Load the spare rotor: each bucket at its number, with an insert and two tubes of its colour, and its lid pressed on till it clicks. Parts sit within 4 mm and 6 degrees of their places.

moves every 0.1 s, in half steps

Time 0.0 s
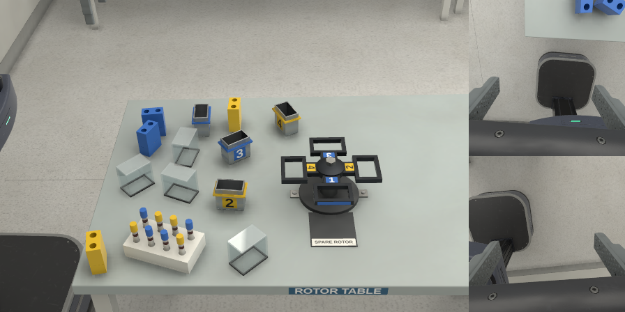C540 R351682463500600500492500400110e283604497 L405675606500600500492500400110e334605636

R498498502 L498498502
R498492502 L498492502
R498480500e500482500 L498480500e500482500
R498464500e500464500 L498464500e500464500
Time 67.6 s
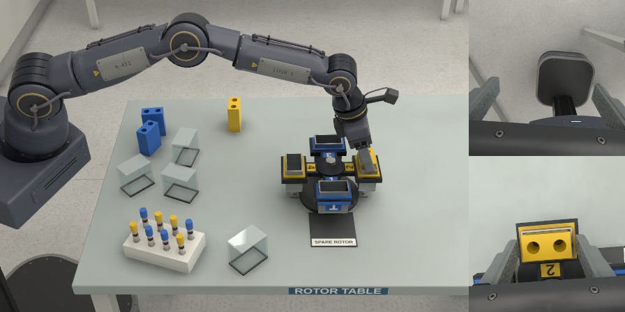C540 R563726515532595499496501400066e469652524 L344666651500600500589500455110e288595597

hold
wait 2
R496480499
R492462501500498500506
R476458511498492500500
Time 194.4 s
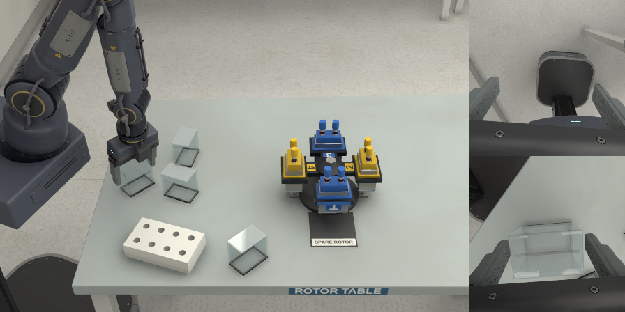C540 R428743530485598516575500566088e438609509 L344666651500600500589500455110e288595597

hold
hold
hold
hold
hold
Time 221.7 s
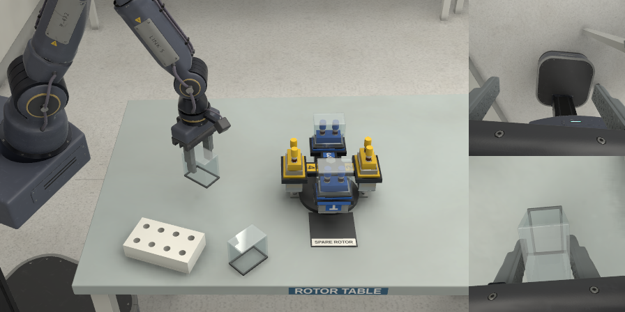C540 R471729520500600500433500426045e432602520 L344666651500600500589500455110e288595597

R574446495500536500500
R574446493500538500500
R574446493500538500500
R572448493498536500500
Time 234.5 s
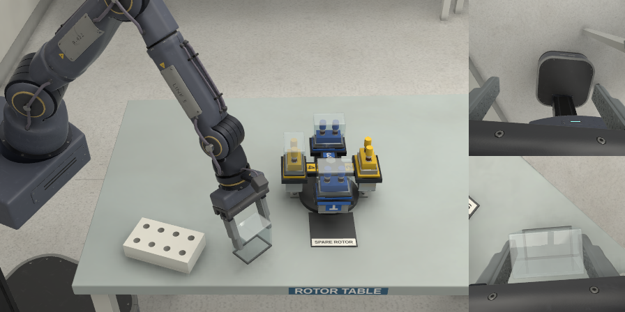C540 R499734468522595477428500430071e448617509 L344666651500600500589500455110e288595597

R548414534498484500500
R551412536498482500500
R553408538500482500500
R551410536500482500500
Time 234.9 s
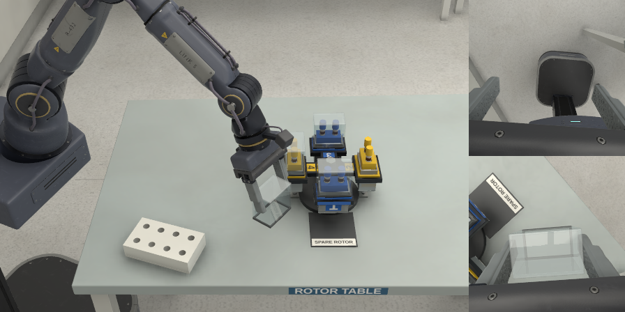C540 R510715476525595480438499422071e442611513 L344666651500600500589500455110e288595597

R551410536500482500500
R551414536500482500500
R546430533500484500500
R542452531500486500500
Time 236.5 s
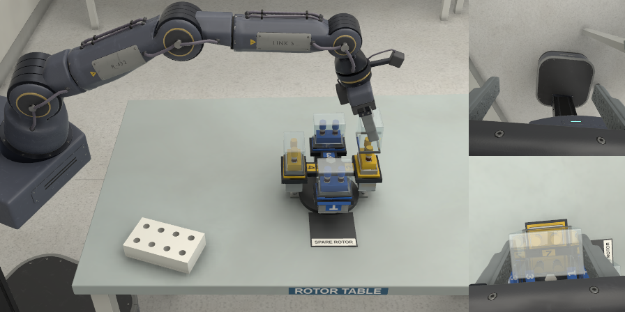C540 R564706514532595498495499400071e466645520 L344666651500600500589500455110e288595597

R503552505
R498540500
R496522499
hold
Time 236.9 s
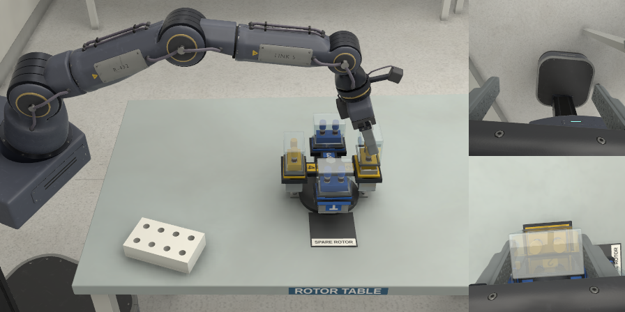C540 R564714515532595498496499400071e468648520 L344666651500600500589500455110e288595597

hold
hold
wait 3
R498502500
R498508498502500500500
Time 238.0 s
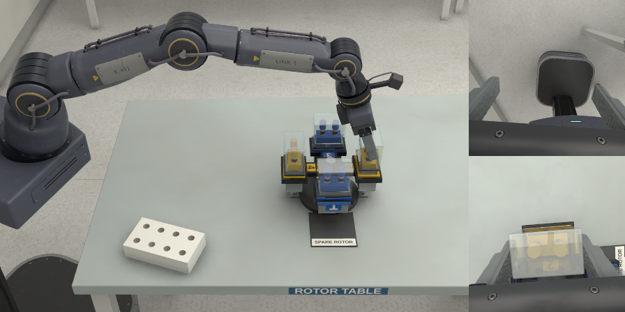C540 R565718515532595499496500400071e468650520 L344666651500600500589500455110e288595597

hold
hold
R498496500
hold
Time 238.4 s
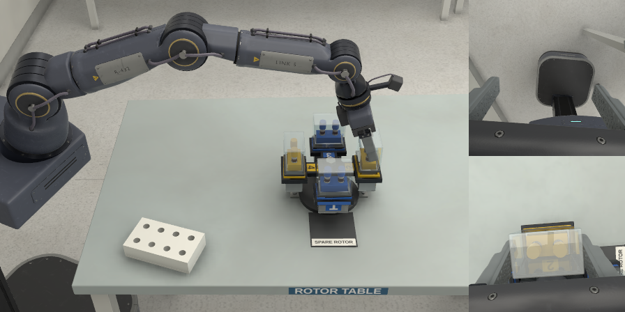C540 R565718515532595499496500400071e468650520 L344666651500600500589500455110e288595597

hold
R496504499
R496512499
R496520499
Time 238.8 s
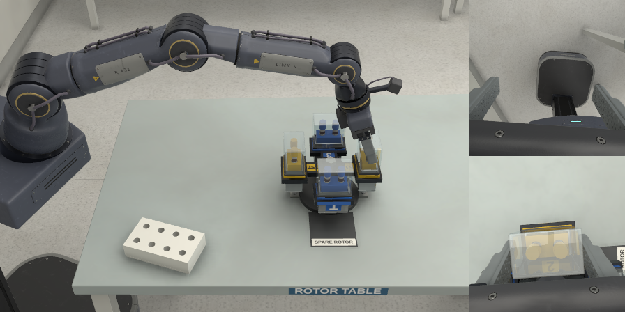C540 R564720515532595499496500400071e469651520 L344666651500600500589500455110e288595597

R498522500
R496532499
R498540500
hold
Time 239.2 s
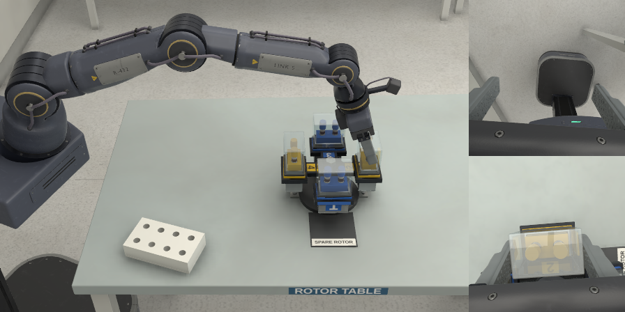C540 R564720514533594499496500400071e469651520 L343666651500600500589500455110e288595597

hold
R496528499
R496516499
R496508499
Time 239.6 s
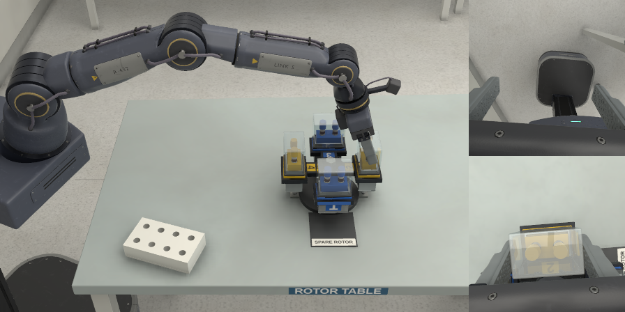C540 R564720514533594499496500400071e468650520 L344666651500600500589500455110e288595597

R496502499
R496500499
hold
R496500499
hold
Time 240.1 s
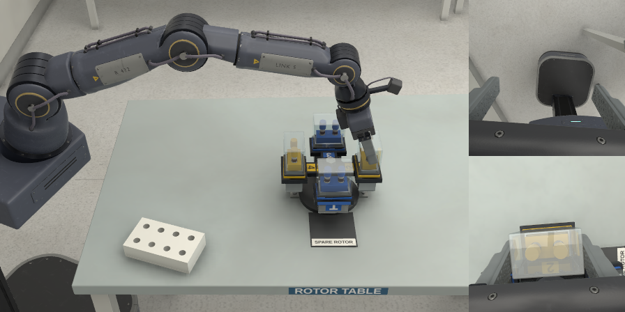C540 R565720514532595499496500400071e469651520 L344666651500600500589500455110e288595597

R496500499500500502510
R496500499500500502509
hold
hold
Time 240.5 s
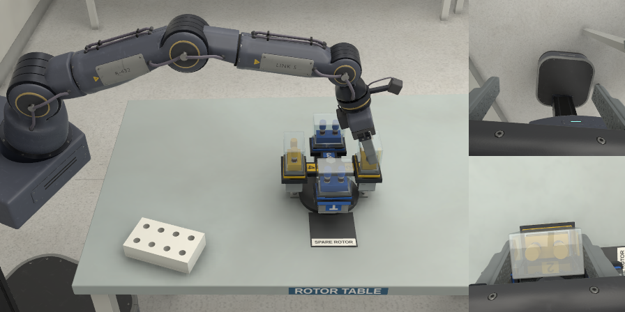C540 R565720514532595499496500400075e469651520 L344666651500600500589500455110e288595597

hold
hold
hold
hold
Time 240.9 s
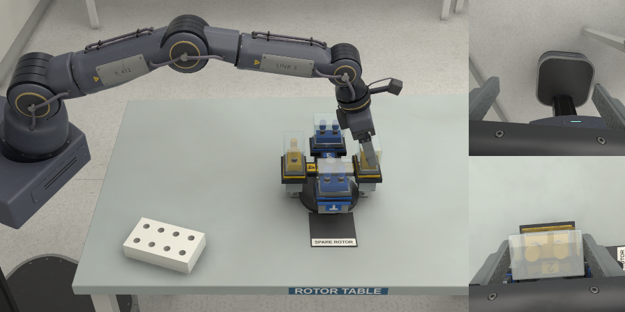C540 R564721514531595499496500400080e469651520 L344666651500600500589500455110e288595597

hold
hold
hold
R498482500
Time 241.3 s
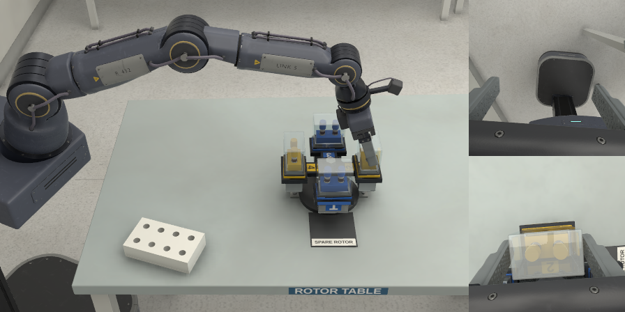C540 R564721514531595499496500400080e469652520 L344666651500600500589500455110e288595597

R498464500
R496448499
R494442499500500498510
R488450500
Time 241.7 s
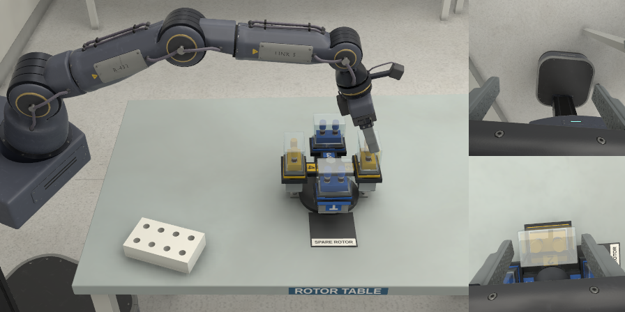C540 R564710515532595499496500400080e468648520 L344666651500600500589500455110e288595597

R478460499
R460464500
R437456501
R419450504
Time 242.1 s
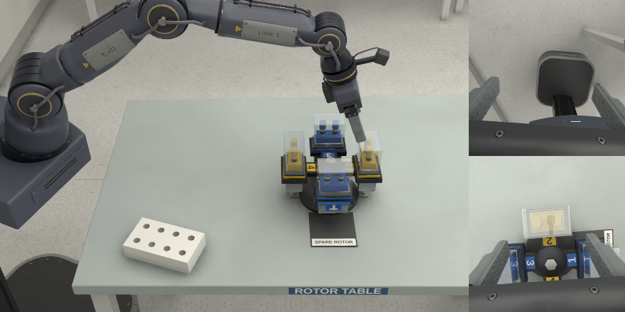C540 R554702515532595499496500400090e461632520 L344666651500600500589500455110e288595597

R409450502498500502500
R407458502
R413468503
R431478502502500500500
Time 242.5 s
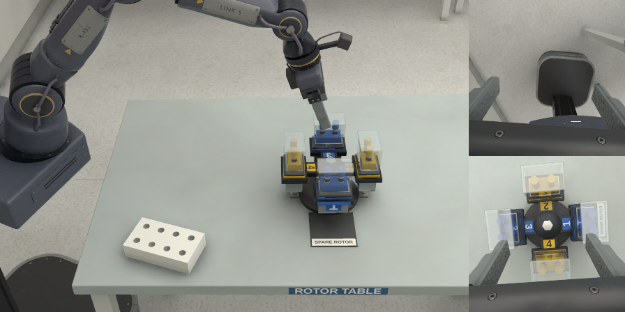C540 R536694516532595498496499400090e445613519 L344666651500600500589500455110e288595597

R453486501
R476494500
hold
hold
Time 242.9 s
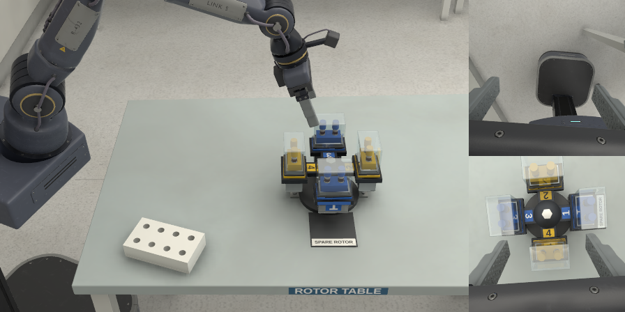C540 R532693516532595499496500400090e440608518 L344666651500600500589500455110e288595597

hold
hold
hold
hold
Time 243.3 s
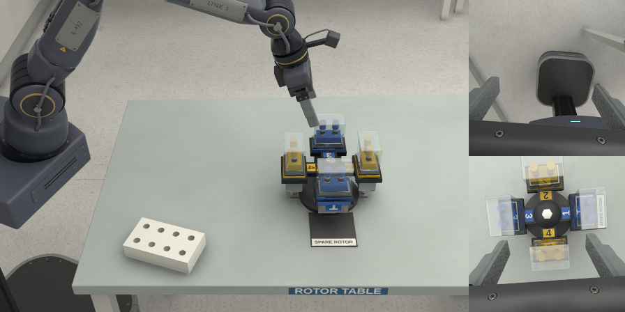C540 R532693516532595499496500400090e440609518 L344666651500600500589500455110e288595597

hold
hold
hold
hold
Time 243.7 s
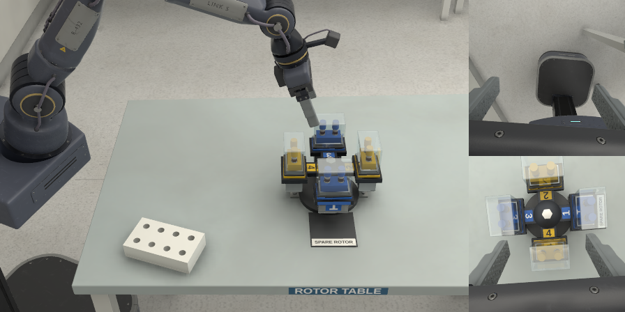C540 R532693516532595499496500400090e440609518 L344666651500600500589500455110e288595597

done
